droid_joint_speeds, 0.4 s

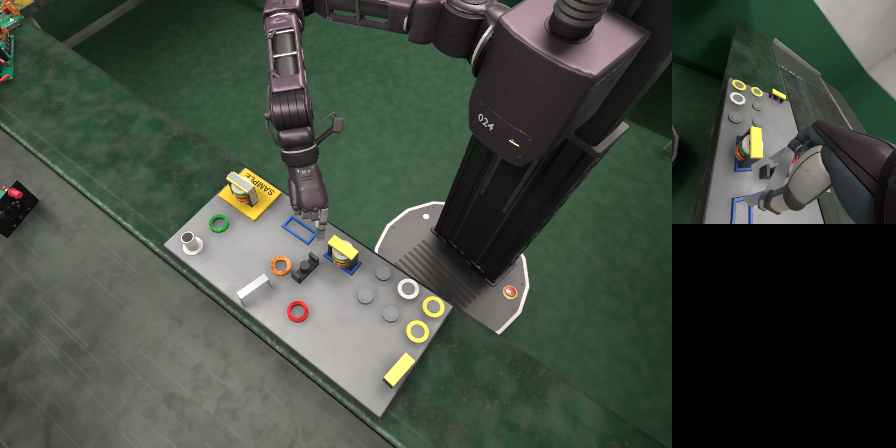R joints 94 64 -105 120 92 -43 -12, 426 -140 889, 0 -1 -100, 43 90 0, 38, tips 13 5 105, 10 74 106, 5 37 53, -8 35 48, -18 34 44. Torso joints 605. Base. Camera 675 208 1617, -31 -37 -87, -76 65 0

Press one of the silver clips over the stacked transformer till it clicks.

[-0.13, -0.39, 0.23, -0.33, 0.72, -0.41, -1.24, 0.71, 0.000, 0.000, 0.000, 0.000, 0.000, 0.000, 0.000, 0.000, 0.000, 0.000, 0.000, 0.000, 0.000, 0.000, 0.000, 0.000, 0.000, 0.000, 0.000]
